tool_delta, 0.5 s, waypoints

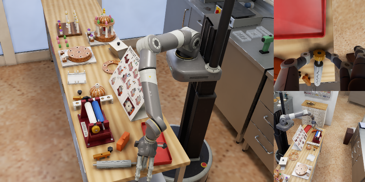R 86 1304 998, -21 98 -2, 9 0 -100, 33, tips 0 -30 176, 30 113 166, 0 27 178, -30 113 166. Base. Camera 1333, 3 64 77, 100 -5 0

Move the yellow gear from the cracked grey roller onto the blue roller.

R516500496500500500485t500512497i500486509m500483494r500486509 B500500500
